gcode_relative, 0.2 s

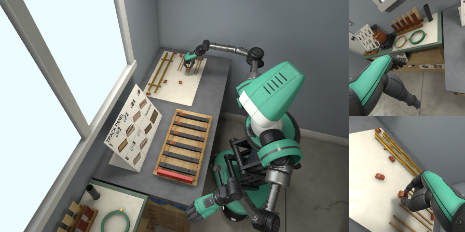R 379 -647 900, -1 -5 -100, 96 -28 1, 3, tips 15 35 124, 16 60 125, 6 45 64, -10 42 57, -22 41 52. L 515 386 1026, 1 -1 -100, -99 -17 -1, 96, tips 15 12 123, 21 -106 124, 4 -106 125, -13 -107 122, -28 -104 102. Base. Camera 662 646 2046, -8 -60 -80, -99 14 0

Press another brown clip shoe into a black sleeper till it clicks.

T1 G91 G1 X19.0 Y57.0 Z0.5 A-0.2 B-0.7 C7.0 S0.0
